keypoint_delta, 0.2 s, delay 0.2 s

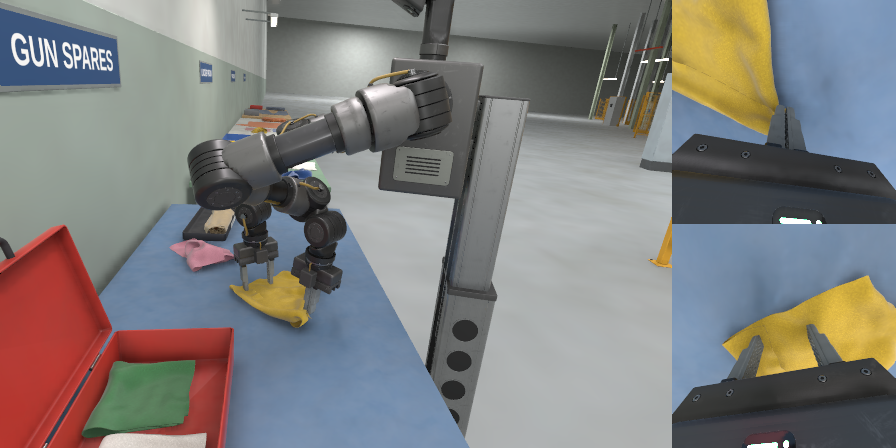R -178 533 1039, 6 100 4, 84 -7 53, 62. L -25 506 876, -12 99 8, 84 14 -53, 2. Base. Camera 1351, 2 32 95, 100 -7 0

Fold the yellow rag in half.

R494504501546497528459503479 L500500500496500502503501498 B500500500
